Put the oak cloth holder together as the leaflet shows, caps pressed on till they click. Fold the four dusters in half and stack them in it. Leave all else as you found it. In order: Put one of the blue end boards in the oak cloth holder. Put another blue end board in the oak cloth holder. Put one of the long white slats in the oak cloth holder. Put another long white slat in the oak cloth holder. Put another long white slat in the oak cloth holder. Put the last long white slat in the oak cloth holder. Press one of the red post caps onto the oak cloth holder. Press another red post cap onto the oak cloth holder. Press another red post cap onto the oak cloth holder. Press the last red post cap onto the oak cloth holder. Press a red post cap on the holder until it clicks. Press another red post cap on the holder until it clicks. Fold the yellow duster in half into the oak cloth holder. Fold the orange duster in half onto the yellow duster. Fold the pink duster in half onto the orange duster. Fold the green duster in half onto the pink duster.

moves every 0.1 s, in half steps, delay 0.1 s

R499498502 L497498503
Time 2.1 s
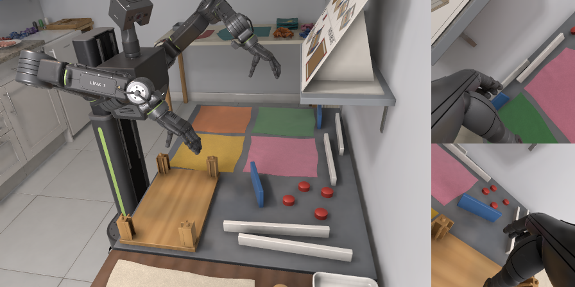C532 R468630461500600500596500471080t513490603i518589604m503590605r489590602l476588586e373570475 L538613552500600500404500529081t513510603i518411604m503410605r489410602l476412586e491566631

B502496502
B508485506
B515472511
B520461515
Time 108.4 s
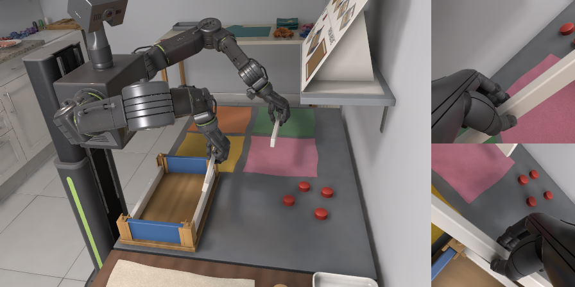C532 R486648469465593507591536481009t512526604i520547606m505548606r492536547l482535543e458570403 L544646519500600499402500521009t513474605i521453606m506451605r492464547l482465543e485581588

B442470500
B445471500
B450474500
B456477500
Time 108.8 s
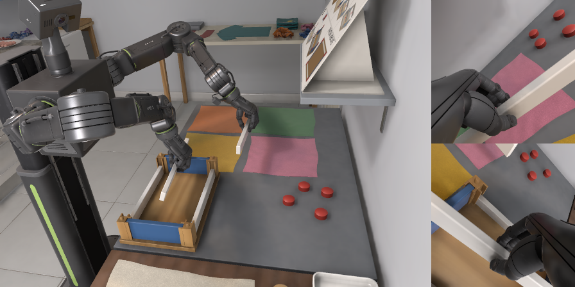C532 R458648462465593507592536482009t513526604i520547606m505548606r492536547l482535543e431570395 L516646511501600499402501521009t513474605i521453606m506451605r492464547l482465543e458581580

B462480500
B470484500
B479489500
B488494500
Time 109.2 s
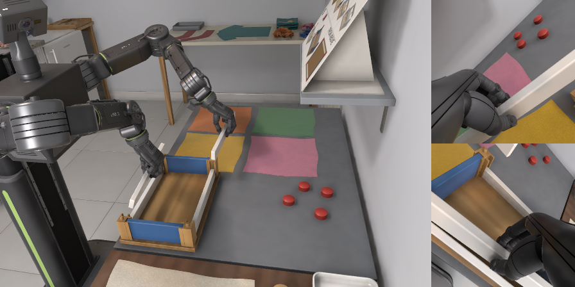C532 R439648456465593507592536482009t513526604i520547606m505548606r492536547l482535543e412570390 L497646506501600500402501521009t513474605i521453606m506451605r492464547l482465543e439581575

hold
hold
hold
hold
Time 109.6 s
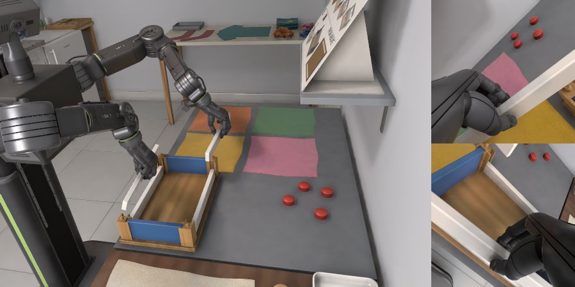C532 R436648455465593507591536482009t513526604i520547606m505548606r492536547l482535543e409570389 L494646505500600499402500521009t513474605i521453606m506451605r492464547l482465543e436581574

hold
hold
Lm499505498
hold
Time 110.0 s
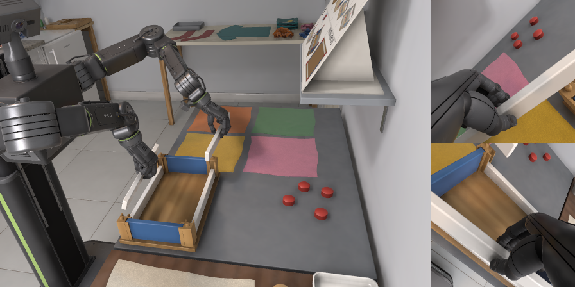C532 R436648456465593507592536482009t513526604i520547606m505548606r492536547l482535543e409570389 L494646505501600499402501521009t513474605i521453606m506451605r492464547l482465543e436581574

hold
hold
R496500499
R497502497500502500500
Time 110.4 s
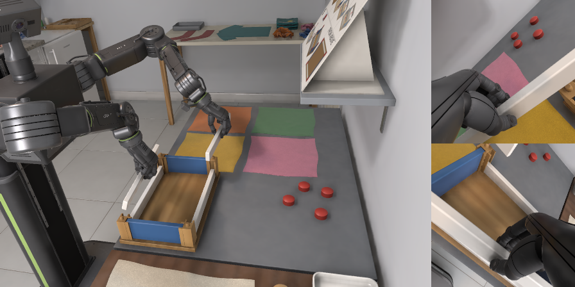C532 R436648456465593507592536482009t513526604i520547606m505548606r492536547l482535543e409570389 L494646505500600499402501521009t513474605i521453606m505451605r492464547l482465543e436581574

R497506497
R497510497499504502500
R496510499
R496510499500504503500
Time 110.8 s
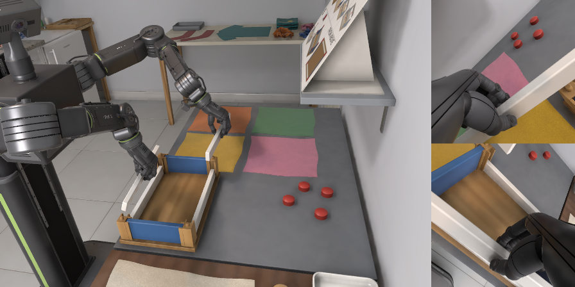C532 R436649455465593507591536480009t513526604i520547606m505548606r492536547l482535543e409570389 L494646505500600499402501521009t513474605i521453606m505451605r492464547l482465543e436581574

R496508499
R497508497499504502500
R497506497
Ri497489495
